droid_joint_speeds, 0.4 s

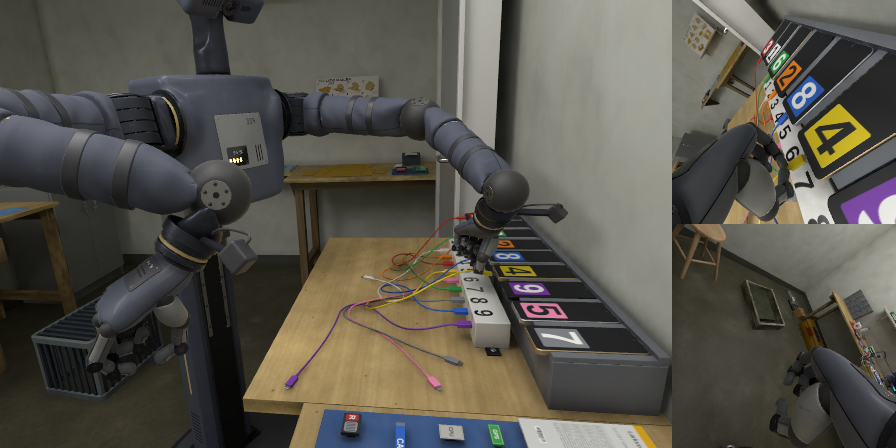R joints 103 66 -119 113 -98 110 -29, 382 -414 148, -18 7 -98, -34 -94 0, 9, tips 18 30 106, 18 64 107, 6 43 74, -10 40 66, -22 39 60. L joints 87 13 -115 55 -80 106 -24, 555 193 81, -18 -10 -98, 50 -86 0, 0, tips 17 -39 107, 19 -52 109, 7 -45 64, -10 -42 57, -22 -42 51. Torso joints 709. Base. Camera 822 -616 432, -58 76 -28, 80 59 -5

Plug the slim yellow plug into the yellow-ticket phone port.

[0.00, -0.01, 0.00, -0.01, 0.00, 0.00, 0.00, 0.91, 0.000, 0.000, 0.000, 0.000, 0.000, 0.000, 0.000, 0.000, 0.000, 0.000, 0.000, 0.000, 0.000, 0.000, 0.000, -0.02, -0.03, -0.01, -0.11, -0.01, 0.00, -0.08, 1.00, 0.000, 0.000, 0.000, 0.000, 0.000, 0.000, 0.000, 0.000, 0.000, 0.000, 0.000, 0.000, 0.000, 0.000, 0.000, 0.000, 0.000, 0.000, 0.000]
